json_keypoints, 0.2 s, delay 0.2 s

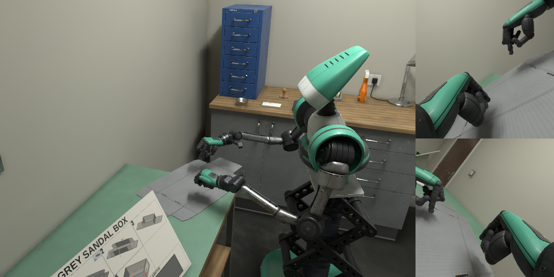R 586 -157 95, 57 34 -75, 65 38 66, 0, tips 21 44 81, 17 48 125, 6 43 74, -10 40 66, -22 39 60. L 569 21 50, 52 -33 -79, -67 41 -62, 0, tips 21 -44 80, 18 -45 124, 6 -43 75, -10 -41 67, -22 -39 60. Base. Camera 438 1374 926, 7 -90 -43, -100 -8 2
{"right": {"points": [517.5, -197.7, 185.0, 579.5, -161.2, 88.4, 592.4, -153.6, 101.7], "thumb": [21.3, 44.4, 80.6], "index": [17.4, 47.9, 124.6], "middle": [6.2, 43.4, 74.4], "ring": [-10.4, 40.1, 66.5], "little": [-22.1, 38.7, 59.9]}, "left": {"points": [505.8, 60.6, 144.1, 561.9, 25.4, 43.6, 575.3, 17.2, 55.9], "thumb": [20.8, -43.7, 80.3], "index": [17.8, -45.2, 123.6], "middle": [6.5, -43.3, 74.7], "ring": [-9.9, -40.6, 66.5], "little": [-22.3, -38.7, 59.7]}, "base": [0.0, 0.0, 0.000]}

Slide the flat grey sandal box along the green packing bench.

{"right": {"points": [555.6, -112.7, 160.6, 609.0, -68.7, 62.0, 620.8, -59.0, 74.8], "thumb": [21.2, 44.3, 80.6], "index": [17.4, 47.6, 124.9], "middle": [6.2, 43.2, 74.8], "ring": [-10.4, 40.1, 66.4], "little": [-21.8, 39.0, 60.3]}, "left": {"points": [594.1, 104.6, 146.5, 653.6, 77.1, 45.5, 667.9, 70.4, 57.7], "thumb": [21.3, -44.0, 80.8], "index": [17.6, -46.9, 123.8], "middle": [6.5, -43.3, 74.6], "ring": [-9.5, -40.4, 67.2], "little": [-22.2, -38.6, 59.5]}, "base": [0.0, -0.1, 0.000]}
